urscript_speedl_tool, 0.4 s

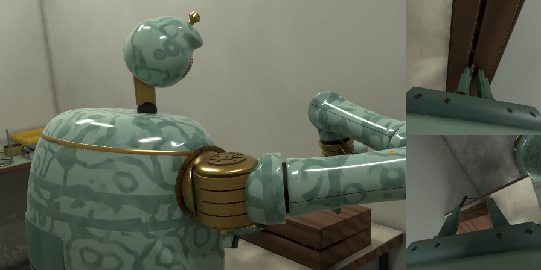R 282 389 1008, 19 97 13, -93 22 -29, 55. L 98 516 1220, 75 33 57, 27 -94 20, 15. Base. Camera 586, -2 21 98, 100 8 0

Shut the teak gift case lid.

speedl(in_tool([0.000, 0.000, 0.000, 0.00, 0.00, 0.00]), a=5) # right
rq_move(128) # right
speedl(in_tool([0.002, -0.016, 0.006, -0.04, -0.01, -0.01]), a=5) # left
rq_move(223) # left
set_base([0.000, 0.000, 0.000])
